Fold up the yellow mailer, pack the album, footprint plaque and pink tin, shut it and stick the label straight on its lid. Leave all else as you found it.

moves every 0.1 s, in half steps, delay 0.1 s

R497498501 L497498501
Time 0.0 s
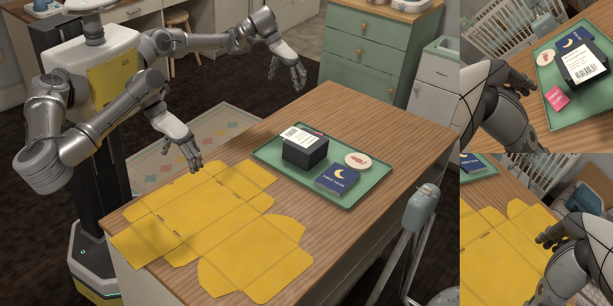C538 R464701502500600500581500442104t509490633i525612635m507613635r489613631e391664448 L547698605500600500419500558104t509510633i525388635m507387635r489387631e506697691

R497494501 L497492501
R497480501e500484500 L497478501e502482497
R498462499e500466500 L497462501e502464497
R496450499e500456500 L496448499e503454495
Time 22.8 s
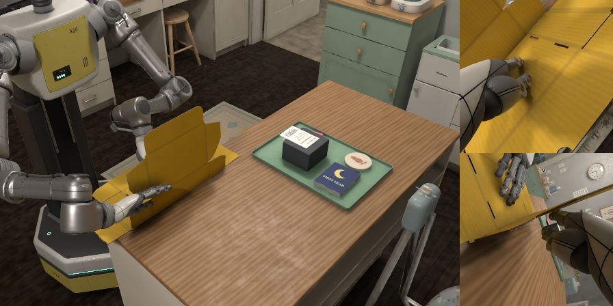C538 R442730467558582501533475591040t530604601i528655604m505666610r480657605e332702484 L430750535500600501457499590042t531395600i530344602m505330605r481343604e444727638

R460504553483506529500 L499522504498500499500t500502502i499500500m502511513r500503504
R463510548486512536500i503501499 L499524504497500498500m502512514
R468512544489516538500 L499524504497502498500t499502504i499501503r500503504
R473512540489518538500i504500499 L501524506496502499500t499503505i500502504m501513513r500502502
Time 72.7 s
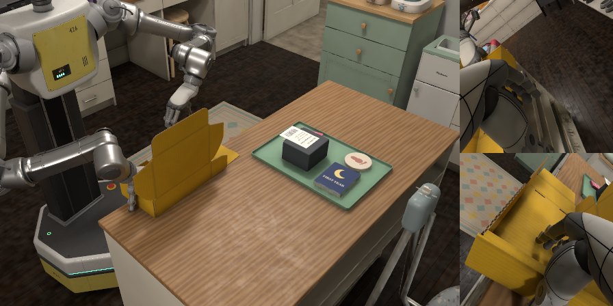C538 R433741502499600498569502573104t508488632i525613635m507612634r488613632e333702484 L454728583499600498563502578073t511493634i525405636m506404635r489404632e469692687

R499526502t500503501 L551546481
L558512467
Rm499503503 L550500449
Rt500503501 L533498436
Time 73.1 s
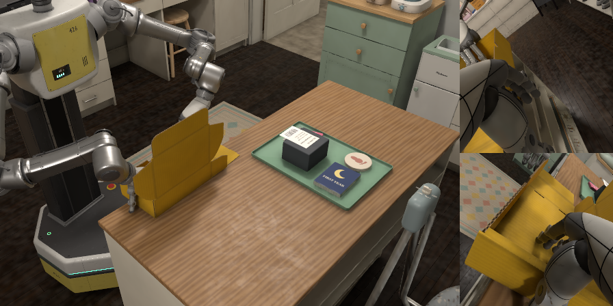C538 R433742502500600499569501573104t509488632i525613635m507612634r488613632e332703485 L464739580499600498564502577073t511494634i525405636m506404635r489404632e469696683

Rt500503501 L517498427
Rt500503501m499504503 L501498426
Rt500503501 L485500428
Rm498504502 L471502432
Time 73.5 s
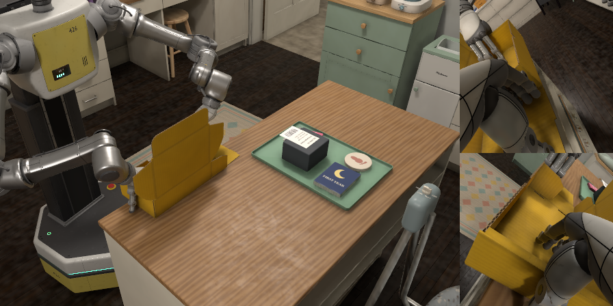C538 R433742502501600499569500573104t509489633i525613635m507611635r488613632e332703485 L468739565499600499564502577073t511494634i525405636m507405636r489404632e471697668

Rm498505502 L456504440
L456504454
L474502478
Rm497506501
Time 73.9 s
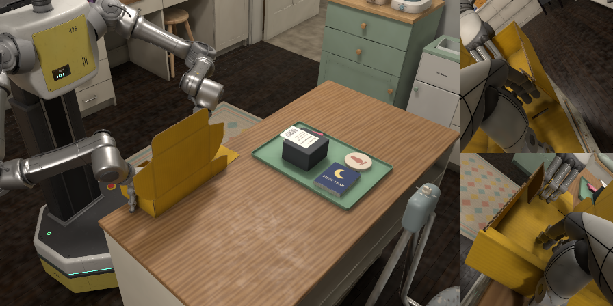C538 R433742502501600499569499573104t509491633i525613635m507612635r488613632e332703484 L461740552499600499563502577073t511494634i524405636m506405635r489404632e469698656

Li501499500
L509502508
L528502523
Rm497506501 L542500542
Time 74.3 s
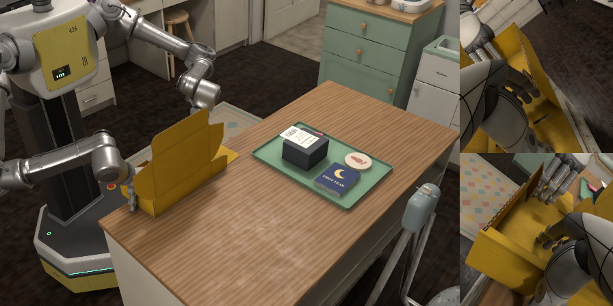C538 R433742502501600500569499573104t509491633i525613635m507612635r488613632e332703484 L460740551499600499563502577073t511494634i525404636m506405635r489404632e469699656

Rt500501500m497506501 L538500554
Rt500500499m497507501 L541496558
L559488559500496500500i500501500
L564482548502494501500
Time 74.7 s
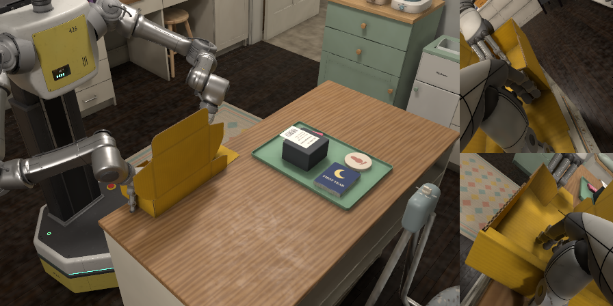C538 R433742502501600500569499573104t509492633i525613635m507611635r488613632e332703485 L468739562499600498563502577073t511494634i525404636m506405635r489404632e470697665

Rt500498500m497508501 L538490525502496501500
L513496506
Rm497509501
Rm497510501
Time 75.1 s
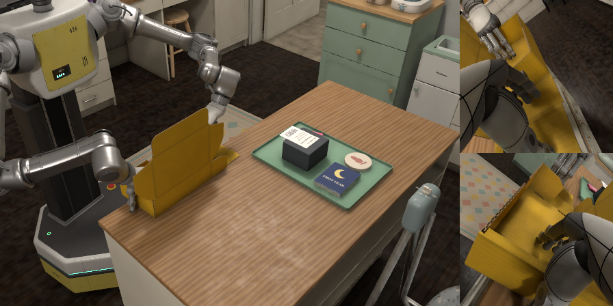C538 R433742502501600500569500573104t509490633i525613635m507611635r488613632e332703485 L477737568499600498561502579073t511494634i525405636m506405635r489404632e471694670

hold
hold
Rm497510500 L503504499
Rm497511500 L504504498
hold
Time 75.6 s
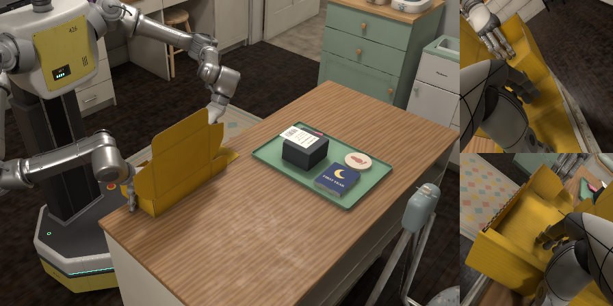C538 R433742502501600500569499573104t509490633i525613635m507611635r488613632e332703485 L477737568499600499561502579073t511494634i525405636m506405635r489404632e471694670

hold
Rm496511500 L509500501
Rm496512500 L544498498500496500500
L584496493500492500500
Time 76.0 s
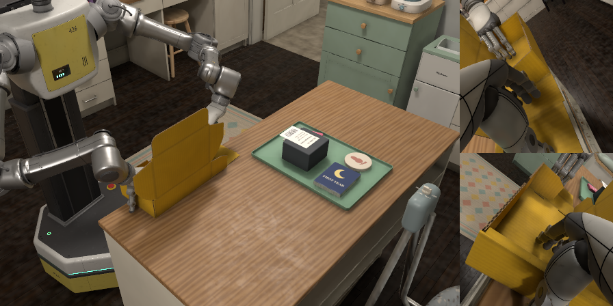C538 R433742502501600500569499573104t509490633i525613635m507612635r488613632e332703484 L478737568499600499561502579073t511494634i525405636m506405635r489404632e472694669

L602496484500492500500
L601498471500492500500
L593498454499490497500
Rm497513500 L583500437499490497500
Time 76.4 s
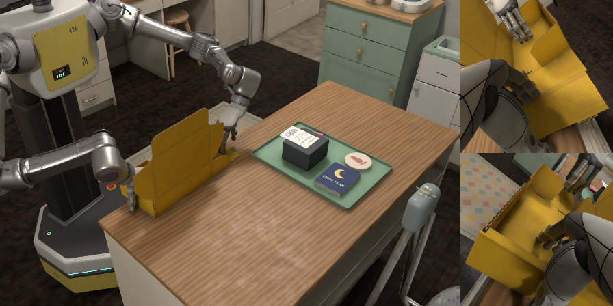C538 R433742502501600499568500573104t509490633i525613635m506612635r488613632e332703484 L497736565498600499557502582073t511494634i525405636m506405635r489404632e473690660

L565502423501492498500
L543506418499492497500
L492512422499490497500
L447516438499492497500
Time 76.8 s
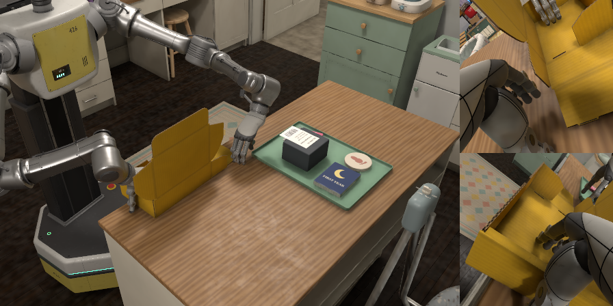C538 R433742502501600500568499573104t509490633i525613635m507612635r488613632e332703484 L511737550498600499551502586073t511494634i525405636m506405635r489404632e471683636

Rm496513499 L443512491499496497500e502532540
L456506541e513530581
L453504556e513528588
L437502540
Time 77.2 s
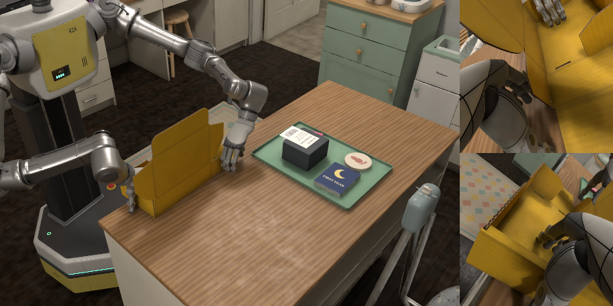C538 R433742502501600500569499573104t509490633i525613635m505618634r488613632e332703485 L499739547500600499548501588073t511494634i525405636m506405635r489404632e472690647

Rm498503501 L425500520
Rm499497503 L422498501i500499500
Rm499493503 L425500483
Ri500498501m501491504 L426500463
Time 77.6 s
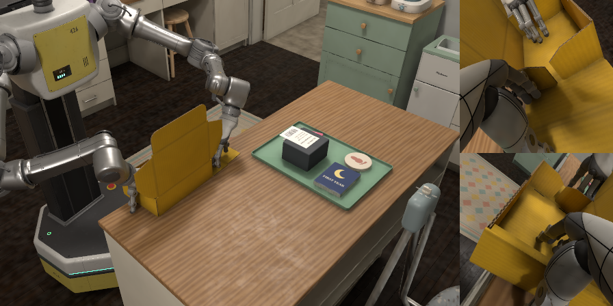C538 R434742502501600500569500573104t509490633i525614634m504626633r488613632e332703485 L487739551500600499547501588072t511494634i525405636m506406636r489404632e472694654

Rm501490503 L433500446501502498500m501499500
Rm502488504 L447504446
Ri501500500m502486504 L470504466
Rm503483504 L491502489
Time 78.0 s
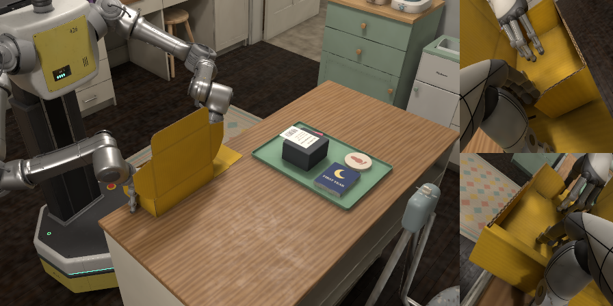C538 R434742502501600500569499572104t509490633i524612635m502624633r488613632e332703485 L472740540499600499548502588073t511494634i525404636m507405636r489404632e469697647

Rm503481504
Rm504479504 L504500505r500500499
Ri501501500m504478504 L516500523
Ri502502499m504477504 L533498541
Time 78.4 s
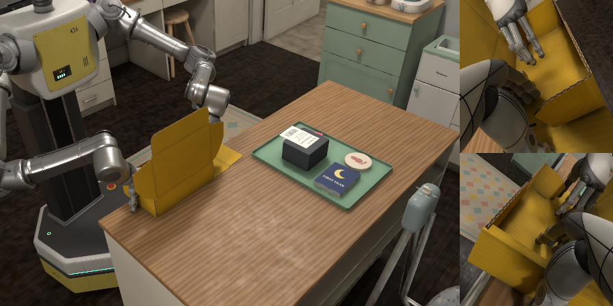C538 R434742503501600500569499572104t509490633i524611635m503622633r488613632e332703485 L472740540499600499548502588073t511494634i525404636m507405636r489404631e469697647

Rm505475504 L545498544
Rm505473504 L551498543t500503500i500497500m500497500r500496500
Ri501502499m505471503 L547484555t499506500i500494500m500493500r500493500
Rm505470503 L543470572
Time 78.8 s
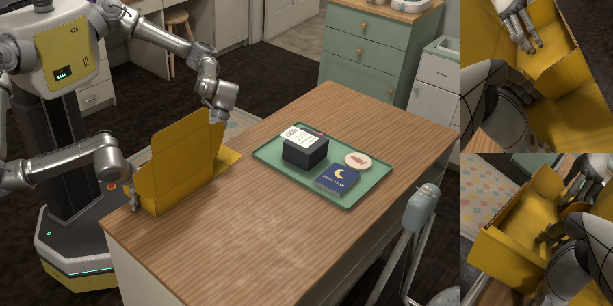C538 R435742503501600500570499572104t509489633i526611635m503622633r488613632e332703485 L480740549499600498548502588074t511494634i525404636m507404636r489403631e471696654

Rm505470503 L538462583
Ri499501500m503472503 L533466587499500502500
Rt500501500i499500501m502476503 L517482590484496506500r500500501
L498498593470490513500
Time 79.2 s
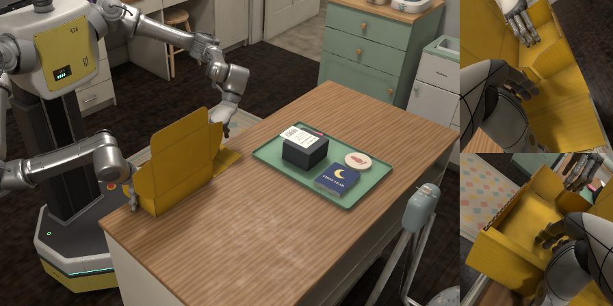C538 R434742503502600500569499572104t509489633i526613634m509609634r488613632e332703485 L489733566500600497548503588085t510500634i525399636m507398636r489398631e473692669

Rm500482503 L480514592460488517500e452540637
Rt500501500m500484503 L465524589457488517500
Rm499485503 L454530584457488517500
Rt500502500m499486503 L451534580457488517500
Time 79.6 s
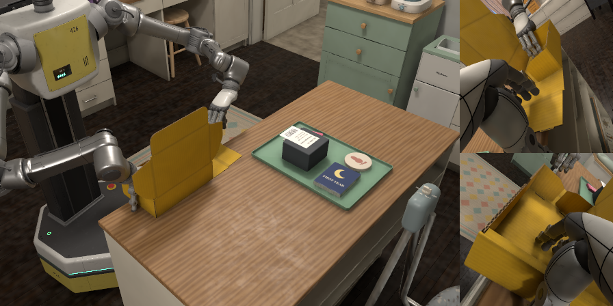C538 R435742503502600499569499572103t509490633i525613635m509607635r488613632e332703485 L485734585491595470539531587086t510500634i525398636m507398636r489398632e463699697

Rm499487503 L453540574456488519500
Rt500501501m499488504 L457554565456488519500
Rt500499501m499489504 L472576539457488517500
Rt500498500m499491503 L488596511457488517500
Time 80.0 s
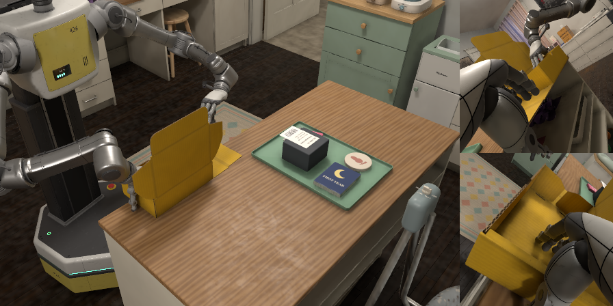C538 R434741503501600499569500573102t509492633i525613635m508607636r488613632e332703485 L475742600485579440526561574086t510500634i525398636m507398636r489398632e441714717

Rm499491503 L499602480459488518500
Rm499492503 L507592457463488516500
L515560431477494509500
Rm499494502 L517528417493498503500e523520422
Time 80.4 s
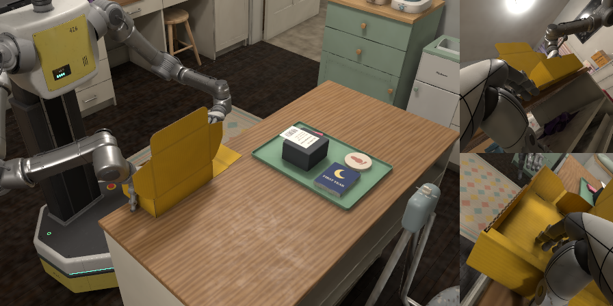C538 R434741503502600500569499573104t509489633i525613635m507608636r488613632e332703485 L474761597483555418512584553086t510500634i525398636m507398636r489398632e424736704

Rt500501500m499495502 L513508441
Rm498496502
hold
Rm497497502
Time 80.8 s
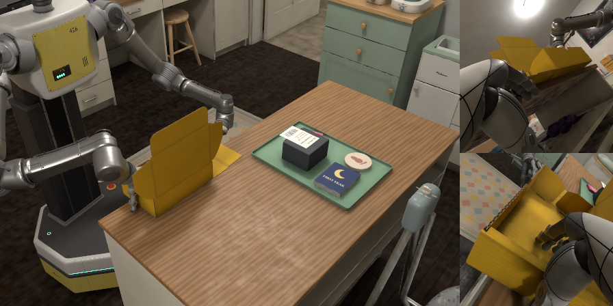C538 R434741503502600500568499573104t509490633i525613635m508609636r488613632e332703485 L477764585483551416510586550086t510500634i525398636m507398636r489398632e428738693

Rm498498502
Rm498499502
Rm498499503
Rm498500503 L499500497
hold
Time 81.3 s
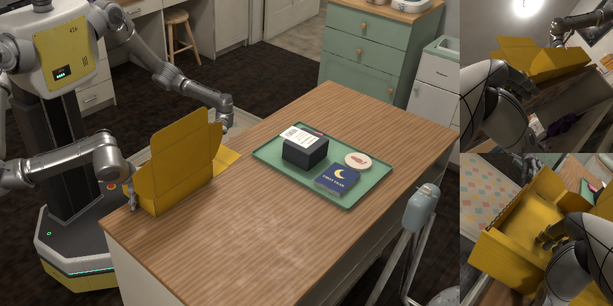C538 R434742503501600499568500573104t509490633i525613635m507610635r488613632e332703485 L477764586483552416510585551086t510500634i525398636m507398636r489398632e428738693

Rm497501503
hold
Rm497502502
Rm497502502 L507500500
Rm497503502 L514500500500504500500
L517486499500508500500
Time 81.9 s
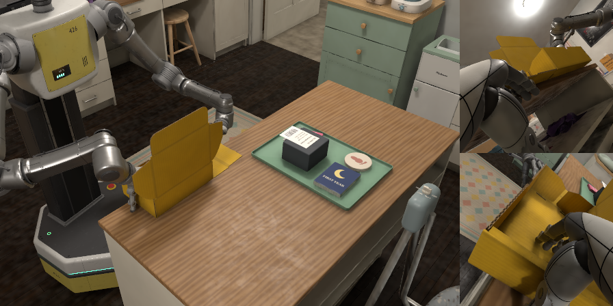C538 R434741503501600499568499573104t509490633i525613635m507610635r488613632e332703485 L478764585483552416511585551086t510500634i525398636m507398636r489398632e429738692

Rm497503502 L512460496503510499500
Rm497504502 L508442496507512497500m499500500
L505436496507512497500
Rm497505502 L505436496506512499500e540466512
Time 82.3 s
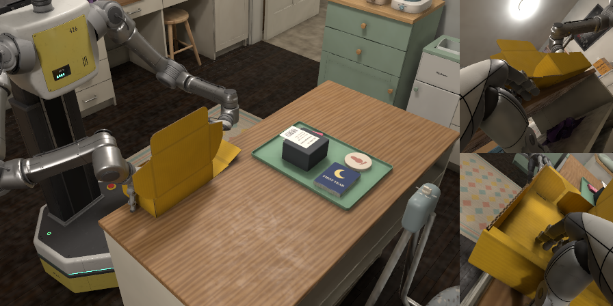C538 R434741503501600500568499573104t509490633i525613635m507610635r488613632e332703485 L480757585478554419515584552086t510500634i525398636m507398636r489398632e434735692

L504436493506514499500
Rm497506501 L503434485507516497500t500499500i500501500m500501500r500501500
L498434467509522497500t500496500i500502500
L494432455509526497500t500487501i500507501m500503500
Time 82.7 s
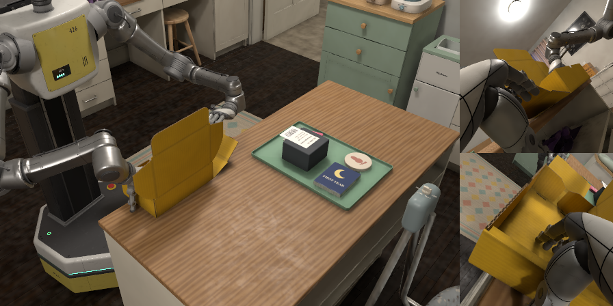C538 R434741503501600499568500573104t509490633i525613635m507611636r488613632e332703485 L480743584471558424522581554085t510500634i525399636m506399636r489398632e442727694

Rm497507501 L493430450511528495500t501479500i499512501m500506500
L490438446511528495500t501478499i499513500m500507499r500505500
L485450440508526496500t501474495i499516498m500510498e550458432
L481460435505524496500t498514499i501493499m500496500
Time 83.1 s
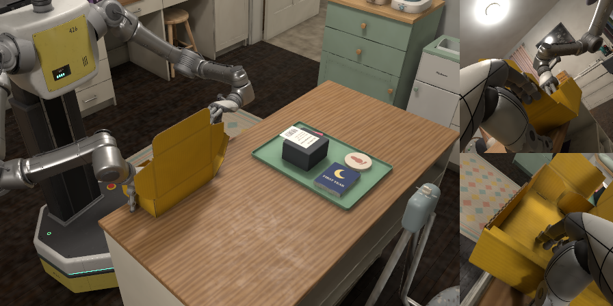C538 R433742502501600499568500573104t509490633i525613635m507611635r488613632e332703484 L478728572457565437537576554050t514477634i524413636m506409635r489401632e457716679

Rm496507501 L479462433505522496500m500492501
L478470435505516496500t498513501i501497500m500501501r500509500
Rm496508501 L476482438506508494500t500503500i500502500m500503501r500506500
Rm496508502 L476492443506502494500m500503500r500503500
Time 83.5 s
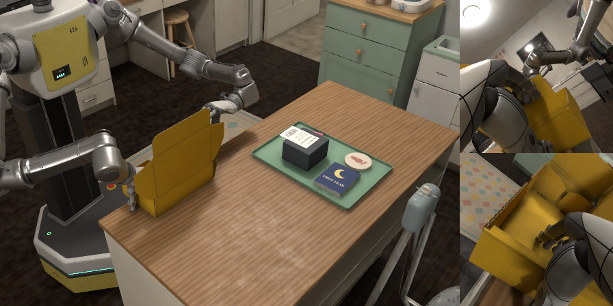C538 R433742502501600500568500573104t509490633i525613635m507612635r488613632e332703484 L473721559451569446547573550063t512489634i525410636m506409636r489408632e463711665

L476494446505500496500
L480498451506498494500i500500499m500501500r500503500e505488467
L488506463507498493500t500491499i500504499m500503499e507486476
Rm496509500 L493512474507500493500t501479497i499510499m500506499e506488480
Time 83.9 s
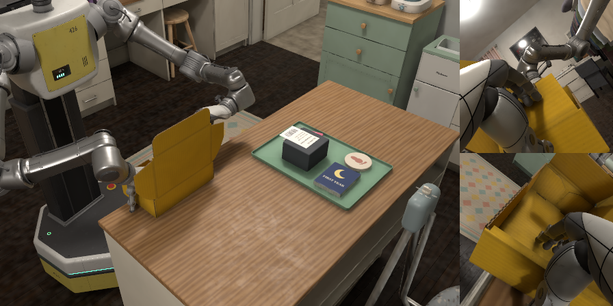C538 R433741502501600500568499573104t509490633i525613635m507612636r488613632e332703484 L468720549453572450549569553062t512489634i525411635m506410635r489409632e463709659

L494514477507500493500t503468493i499518498m500510498
L499512480508498491500t501476495m500510499r500506500
L505512489507498493500t500484496i500513498m500510499
L509512494506500494500t496521505i501492502m500498502
